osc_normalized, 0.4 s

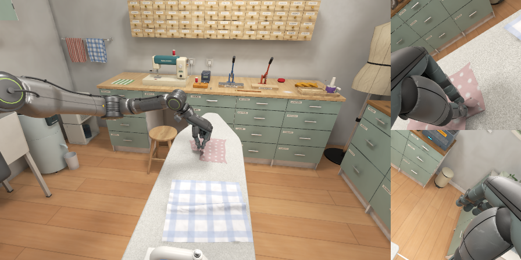R 709 45 1567, 0 0 -100, 100 0 0, 114, tips 18 -13 147, 25 124 148, 5 125 149, -15 125 145, -33 123 122. L 613 617 950, -1 0 -100, -99 -11 1, 0, tips 18 -45 149, 20 -61 149, 7 -54 75, -12 -51 66, -26 -50 60. Camera 686 -169 1469, -11 87 -48, 99 14 1

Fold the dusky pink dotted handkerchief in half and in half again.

[0.000, 0.000, 0.000, 0.000, 0.000, 0.000, -1.00, 0.000, 0.000, 0.000, 0.000, 0.000, 0.000, 0.000, 0.000, 0.000, 0.000, 0.000, 0.000, 0.000, 0.000, 0.000, 0.110, -0.003, -0.014, -0.002, -0.002, 0.447, 1.00, 0.000, 0.000, 0.000, 0.000, 0.000, 0.000, 0.000, 0.000, 0.000, 0.000, 0.000, 0.000, 0.000, 0.000, 0.000]
